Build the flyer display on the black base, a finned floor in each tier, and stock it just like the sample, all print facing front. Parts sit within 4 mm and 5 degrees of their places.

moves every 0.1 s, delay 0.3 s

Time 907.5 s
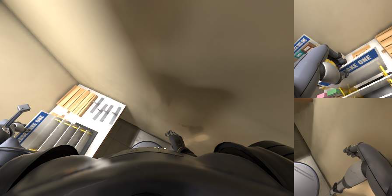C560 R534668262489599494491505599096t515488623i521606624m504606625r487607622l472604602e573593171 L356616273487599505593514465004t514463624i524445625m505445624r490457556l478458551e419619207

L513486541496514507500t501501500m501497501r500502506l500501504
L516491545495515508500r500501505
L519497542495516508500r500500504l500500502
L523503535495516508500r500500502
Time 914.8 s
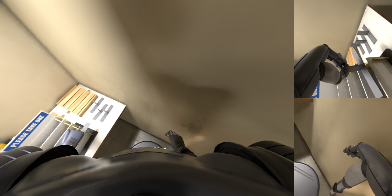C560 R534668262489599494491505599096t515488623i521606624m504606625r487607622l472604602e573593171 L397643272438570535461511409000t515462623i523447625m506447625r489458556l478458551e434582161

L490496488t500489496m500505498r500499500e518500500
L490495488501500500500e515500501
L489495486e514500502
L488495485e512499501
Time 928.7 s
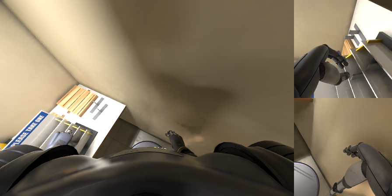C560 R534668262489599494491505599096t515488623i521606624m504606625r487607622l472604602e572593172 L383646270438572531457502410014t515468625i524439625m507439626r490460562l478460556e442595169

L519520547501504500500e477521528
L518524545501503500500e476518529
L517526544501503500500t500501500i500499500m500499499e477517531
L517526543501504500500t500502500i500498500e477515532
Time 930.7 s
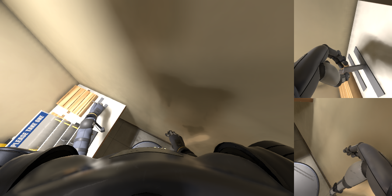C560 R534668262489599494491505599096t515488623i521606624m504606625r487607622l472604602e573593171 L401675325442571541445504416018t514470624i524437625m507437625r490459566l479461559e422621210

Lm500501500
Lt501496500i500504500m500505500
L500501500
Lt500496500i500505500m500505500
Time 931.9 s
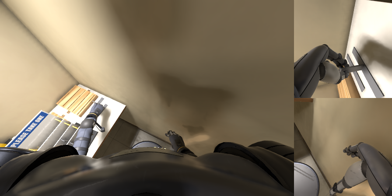C560 R534668262489599494491505599096t515488623i521606624m504606625r487607622l472604602e573593171 L401676325442570541445504417002t515464625i524447626m507448626r490459566l479461559e422621210

L492461490501499500500i499507498m499507497r500500497l501499497e493492485
L490456487r500500497e492490482
L489453486501498499500l500500498
L489452486r500500497l500500498
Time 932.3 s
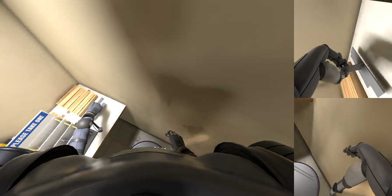C560 R534668262489599494491505599096t515488623i521606624m504606625r487607622l472604602e573593171 L400668323442570541445504416000t515462624i524446625m506448625r490460563l479461557e420620207

L489452486
L489452486501499500500t501487496m500506497r500499497l500499498
L489452485501498500500
L488453484500498500500e486486489
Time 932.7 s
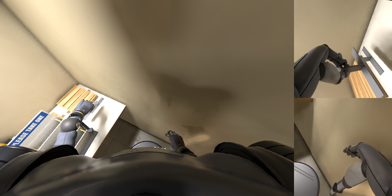C560 R534668262489599494491505599096t515488623i521606624m504606625r487607622l472604602e573593171 L395647317442571541447506415000t515462624i524447625m505448625r491460560l479460554e415615200

L488454484500498500500r499499498l500499499
L483465478501498500500
L476482468502497499500
L471494460502496499500
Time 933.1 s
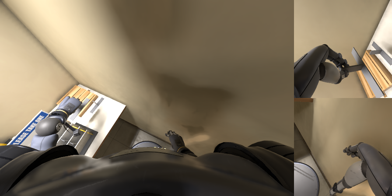C560 R534668262489599494491505599096t515488623i521606624m504606625r487607622l472604602e573593171 L391629311442571540449507414000t515462624i524447625m506448625r491459557l479459552e407608194

L470497457502496500500e517470460
L474498455501496500500e531479465
L480500454501496500500e540484469
L486502454501496500500e544487473
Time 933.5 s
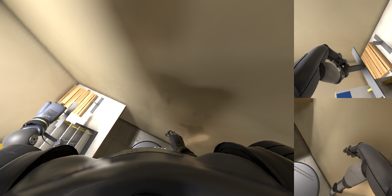C560 R534668262489599494491505599096t515488623i521606624m504606625r487607622l472604602e573593171 L380619296441570539453509412000t515462624i524447625m506448625r490458556l478458551e405595181

L491504455502496499500e547491479
L495505462502497499500e544496487
L497505472501498500500e535501494
L499503484e521503499
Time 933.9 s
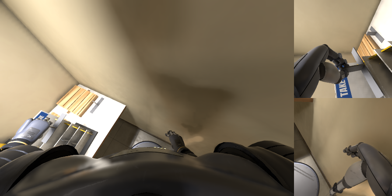C560 R534668262489599494491505599096t515488623i521606624m504606625r487607622l472604602e573593171 L372619278439570537457511410000t515462624i524447625m506448625r490458556l478458551e420587167

hold
L500501500499499500500
hold
L500500500
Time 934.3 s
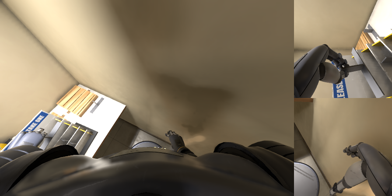C560 R534668262489599494491505599096t515488623i521606624m504606625r487607622l472604602e572593172 L371621265438570537460513409000t515462624i524447625m506448625r490458556l478458551e435586164

hold
L499502501500502499500
L498506502500504499500t500487495r500499500l500500499e495504503
L496510502499504499500e497510506
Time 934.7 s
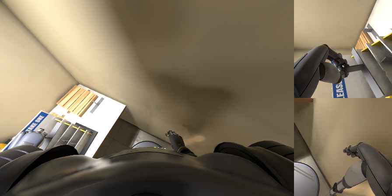C560 R534668262489599494491505599096t515488623i521606624m504606625r487607622l472604602e573593171 L371621265438570536461512409000t515462624i524447625m506448625r490458556l478458551e436587164

L496511502499503499500e498511507
L497510502500502499500e499509506
L498510501
L499509500
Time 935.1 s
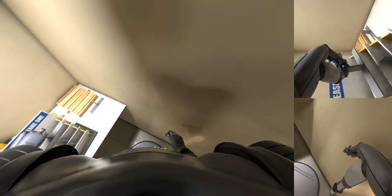C560 R534668262489599494491505599096t515488623i521606624m504606625r487607622l472604602e573593171 L370624266441571538457512411000t515462624i524447625m506448625r490457556l478458551e434589165

L499508500
L499508500
L500508500
L500508500499500500500
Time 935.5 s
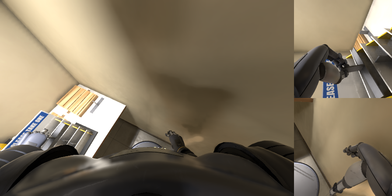C560 R534668262489599494491505599096t515488623i521606624m504606625r487607622l472604602e573593171 L369628267442571539456513411000t515462624i524447625m506448625r490457556l478458551e434592167

L501509501498500501500
L501510502497500501500
L501511502496500501500
L501513502496500502500
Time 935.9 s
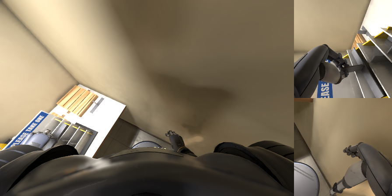C560 R534668262489599494491505599096t515488623i521606624m504606625r487607622l472604602e573593171 L368632267442571539456512411000t515462624i524447625m506448625r490457556l478458551e434593168

L502516502497500501500
L501516502498500501500
L501515501498500501500e496501501
L501513501
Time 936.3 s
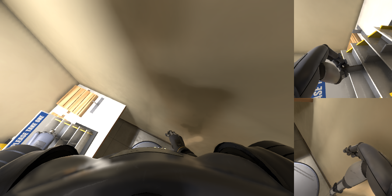C560 R534668262489599494491505599096t515488623i521606624m504606625r487607622l472604602e573593171 L369637268440572535455506411000t515462624i524447625m506448625r490457556l478458551e434594169

L500511500
L500507500
hold
hold
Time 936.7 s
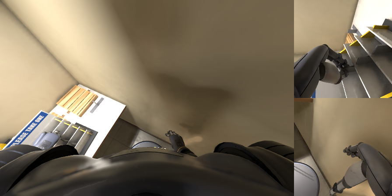C560 R534668262489599494491505599096t515488623i521606624m504606625r487607622l472604602e573593171 L369643268439572533455504411000t515462624i524447625m506448625r490457556l478458551e433595170

hold
Lt500488495
L500501500t500494498i499503499m500503499
Lt500500501i500499500m500499500
Lt500501500i500498500m500498500
L500499500t500502500i500497500m500497500
L503490498t500504499i500496500m500496500
L508480499t500505500i500494500m500493500r500501502l500501502
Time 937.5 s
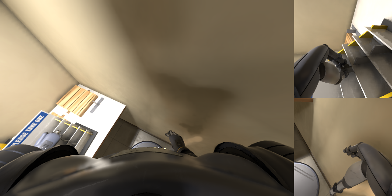C560 R534668262489599494491505599096t515488623i521606624m504606625r487607622l472604602e573593171 L369645268439572533455504411001t514463624i524447625m506448626r490457556l478458551e433596170

L513480513t501503500r500503504l500501503
L515485530500501500500r500502506l501502506
L515492545r500501504l501500504e498534531
L514497552l500500502e493536537
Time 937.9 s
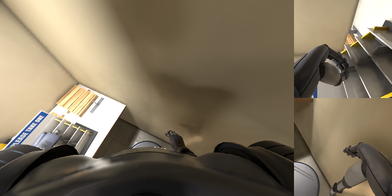C560 R534668262489599494491505599096t515488623i521606624m504606625r487607622l472604602e573593171 L371640268440572533455504411010t514467624i524442625m506442625r490458557l478459551e435594169

L515504554r500500502l500500502e482528534
L515510551501501501500r500500502e475520531
L514519547r500500502e475516529
L513527545r500500502l501500502e484516532
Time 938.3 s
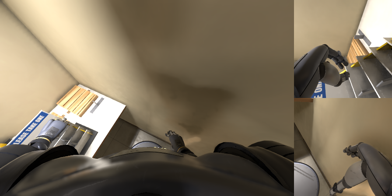C560 R534668262489599494491505599096t515488623i521606624m504606625r487607622l472604602e573593171 L377637285440572534455504411014t515468624i524439625m506439626r490460562l478460556e433606180

L513531544r500500502e497519537
L513532544e498518537
L514532543500501501500e500517537
L513531542t500501500i500498500m500498500l500501500e502515538
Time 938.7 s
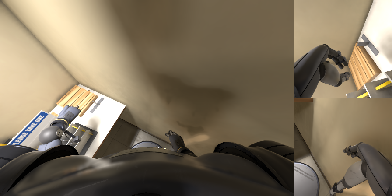C560 R534668262489599494491505599096t515488623i521606624m504606625r487607622l472604602e573593172 L383644306439572535454504411014t515468624i524439625m506439626r490460565l478460558e423614194

L513531541501501500500e503512538
L511529538e498508535
L509522530e498505528
L506515521
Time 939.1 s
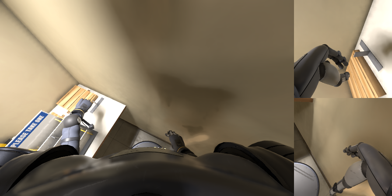C560 R534668262489599494491505599096t515488623i521606624m504606625r487607622l472604602e573593171 L389658325439571535453503412015t515468624i524439625m506438626r490460566l479461559e424622211

L504508510
hold
hold
hold
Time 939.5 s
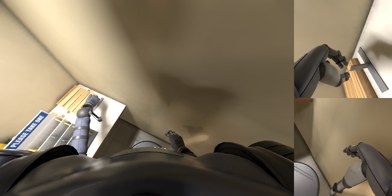C560 R534668262489599494491505599096t515488623i521606624m504606625r487607622l472604602e573593171 L393668338439571536453504412017t515469624i524437625m506437626r490460566l479461559e424625223

L496508502
L493515504
L492518504
L494516504
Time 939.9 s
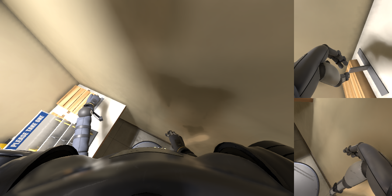C560 R534668262489599494491505599096t515488623i521606624m504606625r487607622l472604602e573593172 L393669339439571536453504412017t515469624i524437625m506437626r490460566l479461559e425625225

L497509503
hold
L500500499
hold
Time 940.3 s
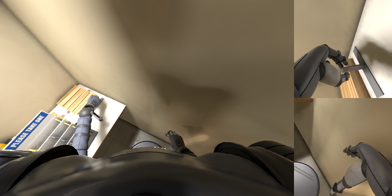C560 R534668262489599494491505599096t515488623i521606624m504606625r487607622l472604602e573593171 L390676341439571536453504412017t515469624i524437625m506437626r490460566l479461559e422625227

Lt500497500i500504500m500505499
Lt500496500i500505500m500505500
L500501500i500505500m500505500
Lt500497500i500505500m500505500
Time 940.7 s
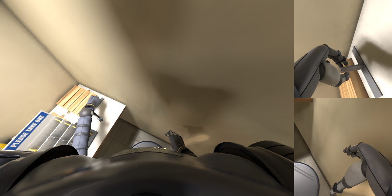C560 R534668262489599494491505599096t515488623i521606624m504606625r487607622l472604602e573593171 L390677341439571536453504412017t515469624i524437625m506437626r490460566l479461559e422625228

L500499500t500497500i500505500m500505500
Lt500497500i500505500m500505500
Lt500497500i500505500m500505500
Lt500499499i499501499m500501499
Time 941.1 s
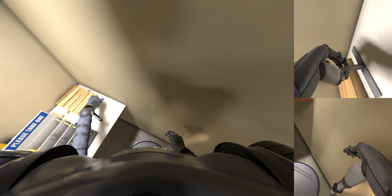C560 R534668262489599494491505599096t515488623i521606624m504606625r487607622l472604602e573593171 L390677341439571536453504412008t515465624i524442625m506442625r490460566l479461559e422625228

L500499500t501493498i499503498m500502498r500500499l500499499
L499490498t501487496i498504498m500504497r500500497l501500497
L498477496t501486495i499506498m500506497l501500497
L495465492i498507498r500500497l501499497
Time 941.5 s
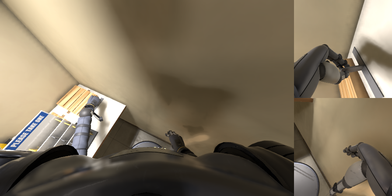C560 R534668262489599494491505599096t515488623i521606624m504606625r487607622l472604602e573593171 L390677341439571536453504412002t515464624i524448626m506448626r490460566l479461559e422625228

L492456488t501488496i498508497m499507497r500500497l501500497
L490451486501499500500r500500497l500500498e489494484
L490450486r500500497l500500498e489494486
L490450486e485492487
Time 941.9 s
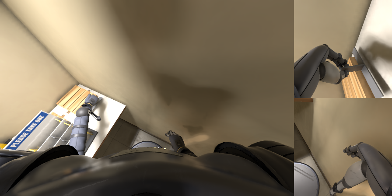C560 R534668262489599494491505599096t515488623i521606624m504606625r487607622l472604602e573593171 L389668339439571536453504412000t515462624i524447626m507447625r490460563l479461556e420624224

L490450485t501487495i499506497m500506497r500499497l500499498e482491489
L490449485500499500500
L490449486
L490450486501499500500r500499499l500499499
